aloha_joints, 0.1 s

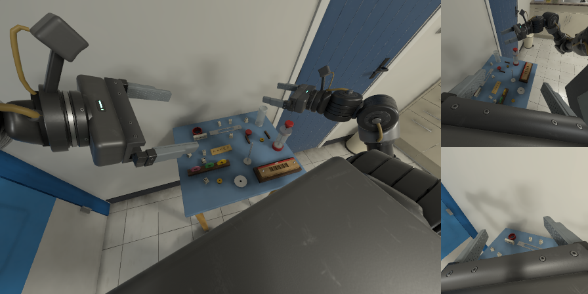R joints -14 48 53 135 -61 -2 -96, 446 -436 369, 90 40 -17, 40 -92 -4, 110. L joints 110 23 -64 142 -55 -9 -53, 325 -59 498, 15 -85 -50, -97 -2 -25, 110. Torso joints 841. Camera 114 -35 679, 53 -28 -80, -47 -88 0
[1.913, 0.404, -1.112, 2.487, -0.958, -0.151, -0.932, 1.00, -0.238, 0.842, 0.923, 2.357, -1.058, -0.031, -1.680, 1.00, 0.841]

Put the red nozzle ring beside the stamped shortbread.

[1.911, 0.405, -1.111, 2.485, -0.957, -0.150, -0.935, 1.00, -0.150, 0.899, 0.702, 2.360, -1.053, -0.200, -1.615, 0.71, 0.841]
